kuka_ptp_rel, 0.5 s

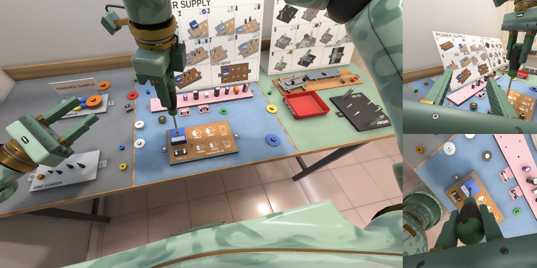R joints 115 13 -89 98 -111 111 -18, 439 3 207, 0 2 -100, 93 -38 0, 33. L joints -4 59 -2 131 -43 18 -98, 453 201 189, 62 -78 9, -76 -63 -15, 55. Torso joints 264. Base. Head -12 58. Camera 165 -14 463, 52 -11 -85, -21 -98 0

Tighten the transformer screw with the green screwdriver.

R: PTP_REL {A1 -3.21, A2 -0.51, A3 3.62, A4 -0.27, A5 -5.95, A6 5.70, A7 53.68}
R: GRIP(0.0)
L: PTP_REL {A1 0.09, A2 -0.01, A3 -0.08, A4 -0.07, A5 -0.02, A6 0.03, A7 0.01}
